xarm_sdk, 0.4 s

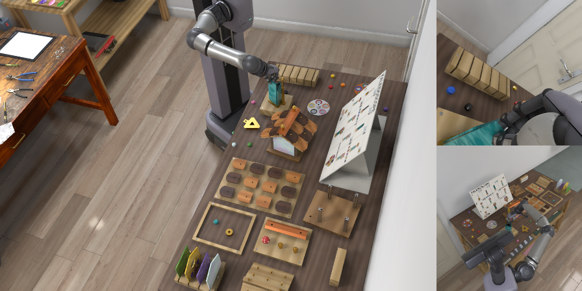R 513 -227 172, 1 5 -100, 6 100 5, 0, tips 12 34 105, 19 45 105, 4 45 105, -8 34 48. Base. Camera 1560 -1228 1527, -54 34 -77, 66 74 -13
arm.set_servo_cartesian([512.5, -227.4, 172.2, 177.2, 0.2, 176.8])
arm.set_gripper_position(0)
arm.move_thumb(12.2, 33.9, 104.6)
arm.move_index(19.2, 45.3, 105.3)
arm.move_middle(4.4, 45.1, 105.0)
arm.move_ring(-8.5, 34.5, 47.8)
base.move(0.0, 0.0, 0.0)

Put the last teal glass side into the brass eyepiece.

arm.set_servo_cartesian([512.9, -226.5, 167.2, 177.1, 0.2, 176.4])
arm.move_thumb(13.2, 44.1, 101.2)
arm.move_index(18.2, 39.7, 103.2)
arm.move_middle(4.3, 39.8, 102.3)
arm.move_ring(-8.5, 34.9, 47.7)
base.move(0.1, 0.1, 0.0)
